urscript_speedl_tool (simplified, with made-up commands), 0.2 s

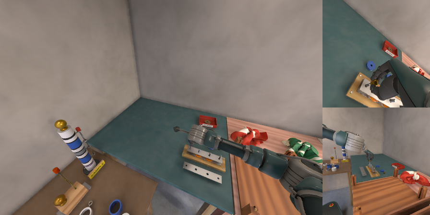R 189 566 426, 0 100 0, 41 0 91, 8, tips 15 33 124, 24 55 125, 6 57 125, -10 42 56, -22 42 51. Base. Camera 1453, 0 57 82, 100 0 0

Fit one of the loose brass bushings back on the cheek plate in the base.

speedl(in_tool([0.001, 0.004, 0.020, 0.00, 0.00, 0.00]), a=5)
rq_move(255)
set_thumb([0.000, 0.000, 0.000])
set_index([0.000, 0.000, 0.000])
set_middle([0.000, 0.000, 0.000])
set_ring([0.000, 0.000, 0.000])
set_little([0.000, 0.000, 0.000])
set_base([0.000, 0.000, 0.00])
